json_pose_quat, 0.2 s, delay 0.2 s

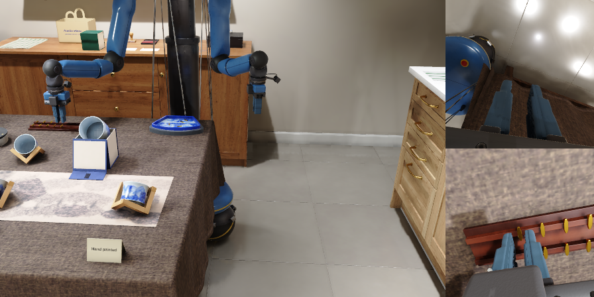R 451 -446 830, 0 0 -100, 1 -100 0, 15. L 331 399 858, 0 0 -100, 98 21 0, 22. Base. Camera 2149 398 1515, -90 -7 -42, -8 100 0
{"right": {"position": [0.451, -0.446, 0.830], "rotation": [0.001, 1.000, 0.007, 0.001], "gripper": 0.015}, "left": {"position": [0.331, 0.399, 0.858], "rotation": [0.001, 0.628, 0.779, 0.000], "gripper": 0.022}, "base": [0.000, 0.000, 0.000]}

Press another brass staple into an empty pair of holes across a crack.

{"right": {"position": [0.450, -0.446, 0.817], "rotation": [0.001, 1.000, 0.003, 0.001], "gripper": 0.016}}
